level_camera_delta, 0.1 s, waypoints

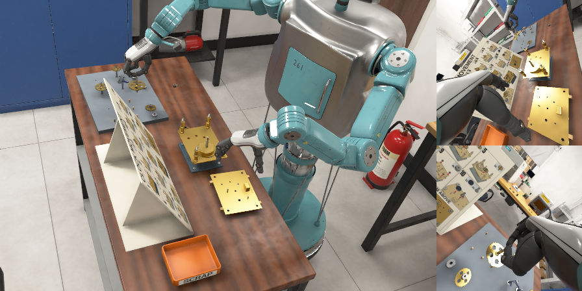R -172 891 1260, -7 100 -3, -87 -7 -48, 0, tips 17 37 106, 19 53 108, 6 45 63. L 167 860 865, 0 100 0, 92 0 -39, 96, tips 15 12 123, 21 -106 124, 4 -106 125. Base. Camera 1892, 8 68 73, 99 -12 0

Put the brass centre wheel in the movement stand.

R595476420500499500500t501503498i501496498m500500500 L500501500500499500500 B500500500
